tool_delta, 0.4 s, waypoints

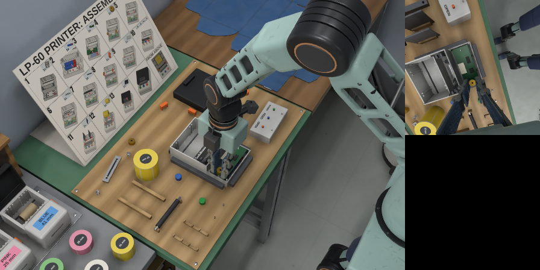R 44 1042 702, -1 100 -1, 80 0 -60, 17. Base. Camera 1093, 0 79 61, 100 0 0

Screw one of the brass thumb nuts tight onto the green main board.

R499500501500500588495
